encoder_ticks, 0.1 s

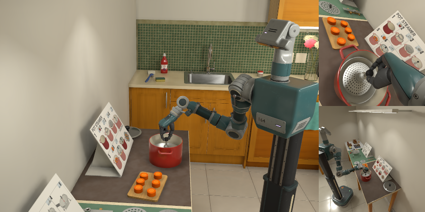R joints -29 17 75 108 58 -83 -38, 164 -565 138, -1 0 -100, 96 -29 -1, 7, tips 15 32 124, 16 63 125, 7 45 62, -10 42 56, -22 42 51. Torso joints 874. Base. Camera 1199 650 912, -59 -73 -34, -78 62 2
1716,2244,2897,3279,2714,1103,1620,7,15,32,124,16,63,125,7,45,62,-10,42,56,-22,42,51,874,0,0,2048

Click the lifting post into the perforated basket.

1717,2242,2895,3278,2711,1107,1618,0,21,70,104,23,25,104,7,45,62,-10,42,56,-22,42,51,874,0,0,2048
